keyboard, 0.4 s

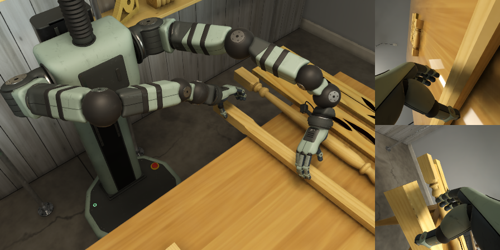R 106 787 772, 38 92 -1, 60 -24 77, 70, tips 13 -2 104, 18 80 105, 3 80 105, -10 81 102. L 308 789 526, 28 89 -35, 77 0 63, 70, tips 13 1 105, 18 -81 106, 3 -81 105, -10 -81 102. Camera 1745, -4 75 66, 100 6 0

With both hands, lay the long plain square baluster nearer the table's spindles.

R> f28 x19 thumb 0 12 0 index 0 -11 0 middle 0 -10 0 ring 0 -9 0 L> f28 s1 x17 thumb 0 -10 0 index 0 9 1 middle 0 11 0 ring 0 10 0
